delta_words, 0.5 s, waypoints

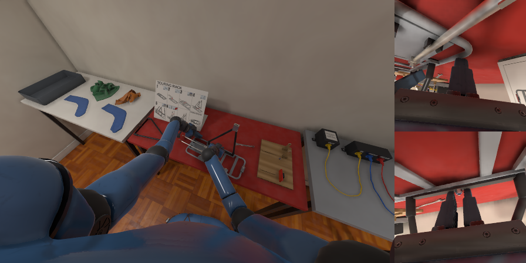R 159 771 470, 44 67 60, -80 0 60, 15. L 19 776 572, 70 71 2, -2 -1 100, 0. Base. Camera 805, 0 78 62, 100 0 0

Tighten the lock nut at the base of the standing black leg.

R left 21 up 10 near 28 tipaway 0 L left 48 up 32 away 5 tipaway 5 cw 2 tipleft 9 open 34 B500500500
